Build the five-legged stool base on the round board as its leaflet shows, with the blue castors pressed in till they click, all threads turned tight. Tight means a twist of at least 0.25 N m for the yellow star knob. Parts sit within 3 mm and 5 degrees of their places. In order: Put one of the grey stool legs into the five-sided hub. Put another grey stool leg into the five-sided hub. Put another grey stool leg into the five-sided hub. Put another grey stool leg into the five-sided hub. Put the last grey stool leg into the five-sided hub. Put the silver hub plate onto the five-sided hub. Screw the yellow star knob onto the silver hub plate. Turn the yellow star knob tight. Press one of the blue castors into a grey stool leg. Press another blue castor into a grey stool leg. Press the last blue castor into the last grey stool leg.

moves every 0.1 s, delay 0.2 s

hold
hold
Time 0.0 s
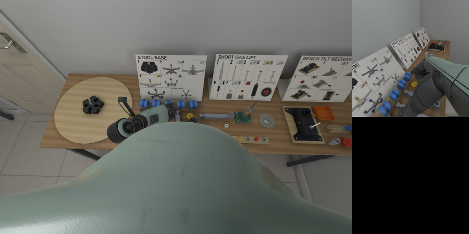C564 R480667337488577563599503516115t519487648i527625649m505626650r484626645e508666238 E504564

Ri501500500m501500500r500488501
Ri502500500m502500500r500451492
Ri503500500m502500500r502430465
Rm502500500r503439438
Rr504471444
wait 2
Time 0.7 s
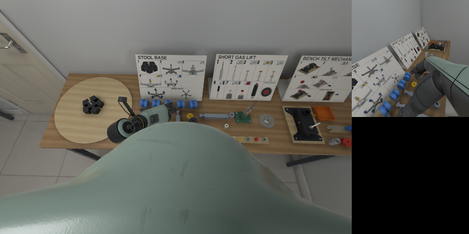C564 R480666337488577563599503516115t519487647i530625649m508626650r487549598e508666238 E504564

R501500501i500499500
R506503503499498500500t500504501i500494501m500496500
R511506507497495499500t500507501i500491501m500493500
R519509511495492498500t500510501i500489500m500490500
R526512515493490498500t500510500i500489500m500489500
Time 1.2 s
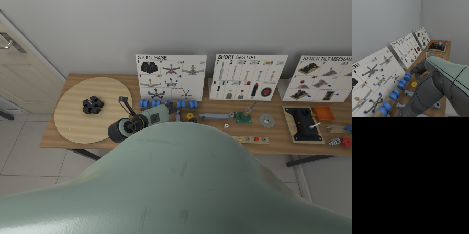C564 R482667338486578561598503518114t520489648i530621650m508624650r487548580e509666236 E504564

R529513517493489498500t500510500i500490500m500489500
R529513518493488497500t500511500i500490500m500489500
R528514517493488496500t500511500i500489500m500489500
R529515517493488495500t500511500i500490500m500489500
R531516519493487495500t500509500i501496500m500495500
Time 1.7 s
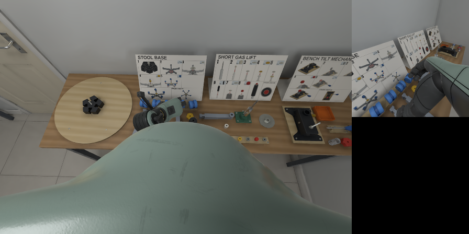C564 R496675347478586546592503538081t520505649i530604650m508607650r487548580e506666233 E504564

R533517519493487495500t500503500i500497500m500495500
R533518519493486494500t500503500i500499500m500497500
R533518518493486493500t500504500i500497500r500500499
R534519516493486492500t499500500i500499500
R534519514493486492500t500501500i500499500m500499500
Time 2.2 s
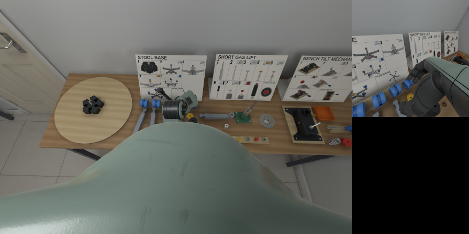C564 R513684356476593527579503561062t520515649i530596650m508597650r487548580e502667241 E504564

R534519513493486492500i500501500
R534520511494486492500
R535520508495486491500
R534520505495485490500
R533519503496485490500
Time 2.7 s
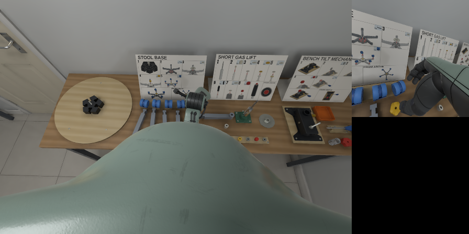C564 R532695362485598509560502580060t520517649i531595650m508596650r487548579e505666252 E504564

R531519501496486491500
R530519500497486491500
R529518498497486490500
R528518496498486490500
R526516495498485490500
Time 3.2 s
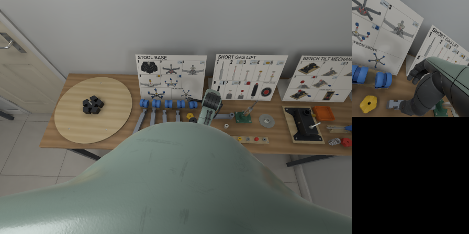C564 R550706362501600498536501593060t520517649i531596650m508596650r487548579e509666257 E504564

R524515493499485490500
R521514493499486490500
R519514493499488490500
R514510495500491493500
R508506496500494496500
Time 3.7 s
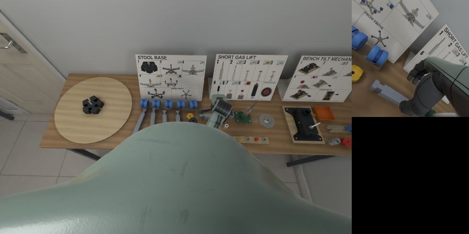C564 R565715359520598498509500600060t520517649i531596650m508596650r487548579e510666256 E504564

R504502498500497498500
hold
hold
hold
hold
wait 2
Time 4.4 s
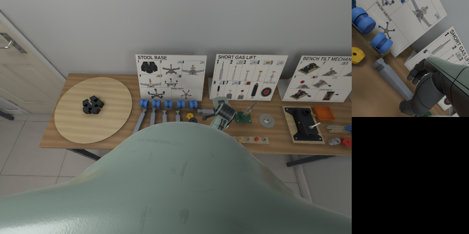C564 R568717358526597500501500600060t520517649i531596650m508596650r487548579e511666256 E504564

hold
R500500504
R500501509500501500500
R500501512500502499500
R499502514501503499500
R499501513501503500500
R499501509
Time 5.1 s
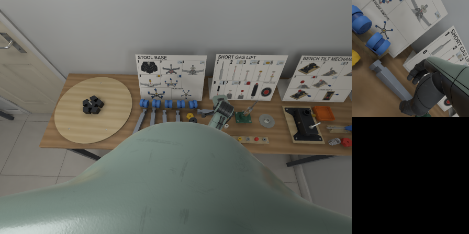C564 R568718362526596499504500600060t520517649i531596650m508596650r487548579e512665259 E504564

R500500505
hold
hold
hold
R501510499t500503500i500496500m500496500
R503520499500501500500t500505500i500495500m500495500
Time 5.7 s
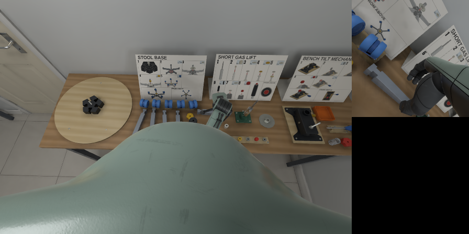C564 R568718365526597499505499600060t520517649i531596650m508596650r487548579e513665261 E504564

R503524499i500495500m500495500
R503523499t500504500i500495500m500495500
R503520499t500504500i500495500m500495500
R502515500500500500500t500504500i500494500m500495500
R501508500t500504500i500494500m500495500
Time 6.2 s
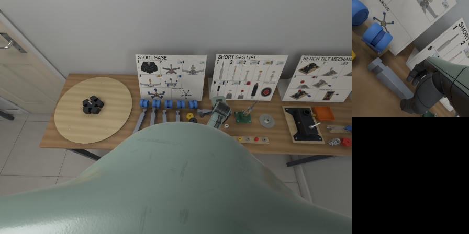C564 R569729365526597499506500600048t520522649i531589650m508589650r487548579e513664262 E504564

Rt500504500i500494500m500495500
Rt500504500i500494500m500495500
R499500500t500504500i500494500m500495500
Rt500505500i500494500m500495500
Rt499505500i500494500m500495500
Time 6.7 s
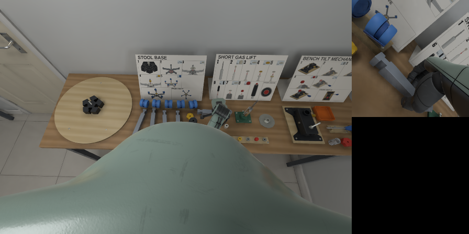C564 R570732365526597499506500600033t520528649i531580650m508581650r487548579e514664262 E504564

Rt499505500i500499500m500495500
Rt500505500m500495500
Rt500500499m500498500
Rt501512497i499492498m500495497r500501499
Rt502523493i498486496m500489495r500500497
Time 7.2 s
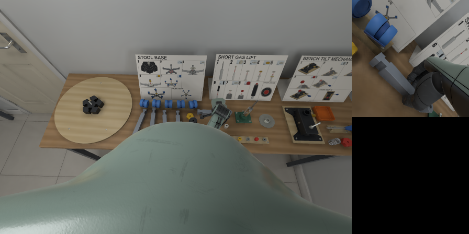C564 R570732365526597499506500600024t519533649i531576650m508575651r487548579e514664262 E504564

Rt503532489i498483494m499486493r500500496
hold
Rt503531489i498484495m499486494r500500497
R501498500r500500497
R502493500r500500497
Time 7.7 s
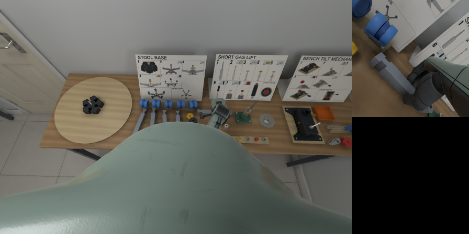C564 R570732365526597499506500600020t519535648i531574650m507574649r487548575e513664262 E504564

R503486499r500501497
R506475496r500501497
R509464491500501500500
R512459483i497483494r500501497
R515458475500502500500
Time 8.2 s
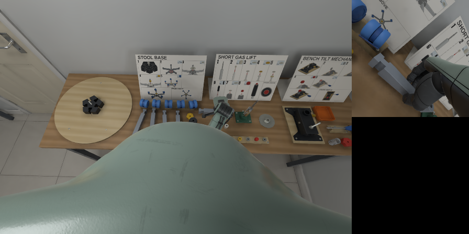C564 R572721363526597499506499600020t519535648i531574650m508574650r487549570e513665260 E504564

R516458470
R516458468499502500500r499502499
R516460468499503500500
R515463471
R511470478499502501500
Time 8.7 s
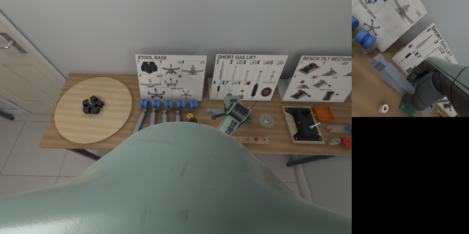C564 R581699347527596499510499599020t519535648i531573650m508574650r486552568e512666255 E504564

R507480485
R504490493
hold
hold
R500500500499500500500
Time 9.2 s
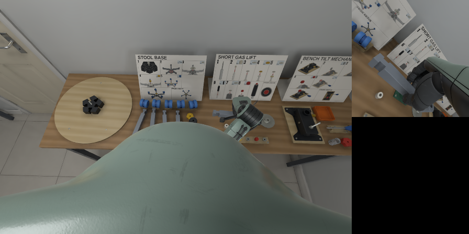C564 R584690340526597498512499599020t519535648i531573650m508574650r486552568e514665255 E504564

hold
B500500503
B500500509
B500500515
B500500521
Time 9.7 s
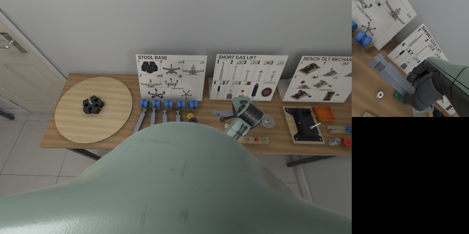C564 R584690340526597497511500599020t519535648i531573650m508574650r486552568e514665255 E504564

R499499500 B500500527
B500500533
B500500538
R499499500 B500500543
B500500547
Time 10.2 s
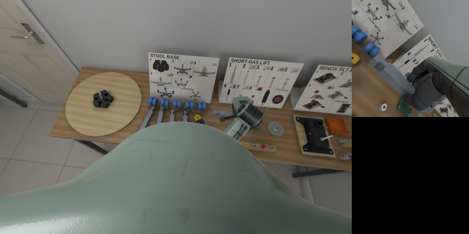C564 R584690340526597497512500599020t519535648i531573650m508574650r486552568e514665255 E504564

B500500551
R499500500 B500500556
B500500559
B500500562
B500500564
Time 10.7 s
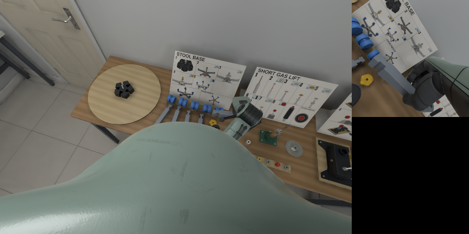C564 R584690340526597497512500599020t519535648i531573650m508574650r486552568e514665255 E504564

B500500566
R500499500 B500500568
B500500569
B500500569
B500500568
